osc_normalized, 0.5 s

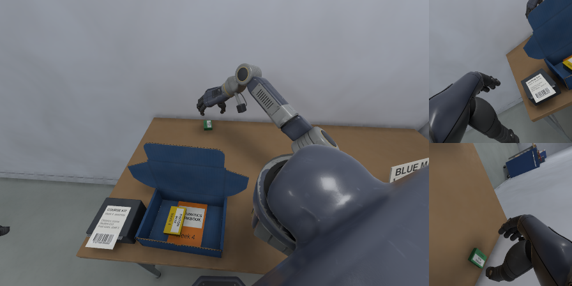R 542 -480 971, 35 -28 -89, 63 77 0, 69, tips 15 5 125, 21 89 125, 4 89 125, -13 90 121, -28 91 108. L 393 189 1051, 18 -18 -97, -68 68 -26, 96, tips 15 12 123, 21 -105 124, 4 -107 126, -13 -107 122, -28 -104 103. Base. Head -44 44. Camera 92 -58 1384, 51 -50 -70, -69 -72 0

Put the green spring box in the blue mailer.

[0.257, -0.145, -0.245, 0.000, 0.000, 0.000, -0.44, 0.000, 0.000, 0.000, 0.000, 0.000, 0.000, 0.000, 0.000, 0.000, 0.000, 0.000, 0.000, 0.000, 0.000, 0.000, 0.003, -0.001, -0.001, 0.000, 0.000, 0.000, -1.00, 0.000, 0.000, 0.000, 0.000, 0.000, 0.000, 0.000, 0.000, 0.000, 0.000, 0.000, 0.000, 0.000, 0.000, 0.000, 0.000, 0.000, 0.000, 0.000, 0.000]
